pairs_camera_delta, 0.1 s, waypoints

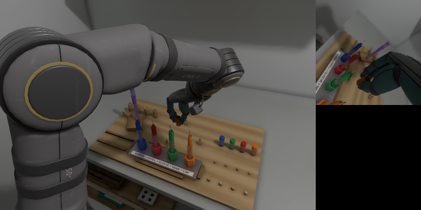R 58 40 567, 7 79 61, -72 -38 58, 8, tips 13 29 105, 20 48 106, 5 50 105. Base. Camera 1354, -9 -80 -59

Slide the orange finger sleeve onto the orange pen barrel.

position x=+15 y=+1 z=-28 rotation rx=+0.2 ry=-0.7 rz=-0.3 grip=-8 thumb thumb_x=+2 thumb_y=+10 thumb_z=-3 index index_x=-1 index_y=-6 index_z=-2 middle middle_x=+0 middle_y=-5 middle_z=-2 | base forward=+0 left=+1 turn_left=+0.0
